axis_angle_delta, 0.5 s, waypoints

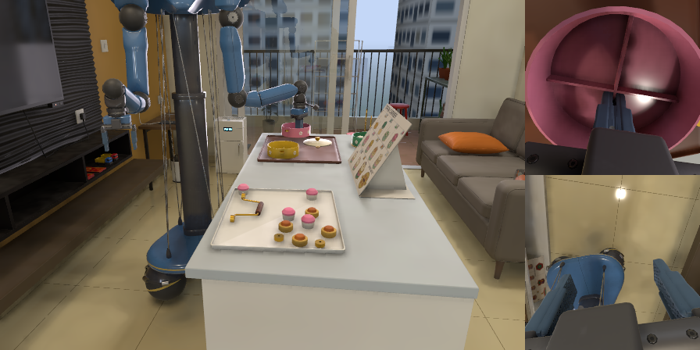R 452 -271 957, 5 0 -100, 0 -100 0, 94. L 67 552 890, 0 0 -100, -70 72 0, 2. Base. Camera 1995 14 1361, -93 16 -34, 18 98 -1

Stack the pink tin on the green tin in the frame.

right position: 0.0 0.0 0.0
left position: 3.7 6.6 4.0; rotation: 0.00 0.00 -1.00 34.7; gripper: 0.0
base: 0.0 0.0 0.0
